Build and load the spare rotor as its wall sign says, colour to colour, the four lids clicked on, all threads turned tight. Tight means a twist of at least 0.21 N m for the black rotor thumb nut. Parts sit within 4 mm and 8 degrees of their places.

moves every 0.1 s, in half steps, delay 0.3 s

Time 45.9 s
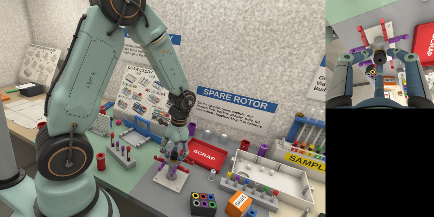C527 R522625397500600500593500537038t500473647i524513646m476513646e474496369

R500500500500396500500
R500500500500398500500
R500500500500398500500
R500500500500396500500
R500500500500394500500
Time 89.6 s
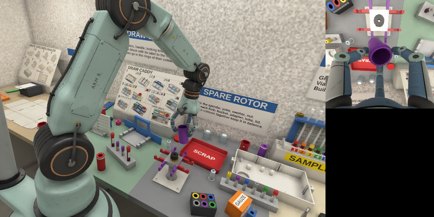C527 R532608414494600495445501584048t500465646i532520647m480512644e477499375

hold
hold
R500502500504502505500
R500504500509504509500
R501508497514506516500
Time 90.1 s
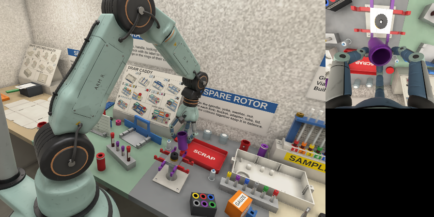C527 R532614414494600494443501582047t500464646i532520647m481511643e479500376

R501510497515506519500
R502508499515506517500
R501504502510504513500
R500502500506502508500
hold
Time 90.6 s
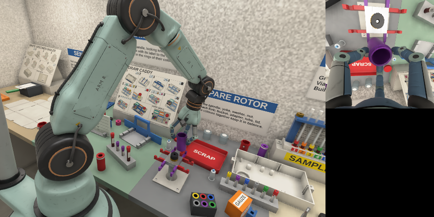C527 R532616414484599504446488584047t500464646i532520647m481511643e483502375

hold
hold
R498502501
R499504503
R501508502
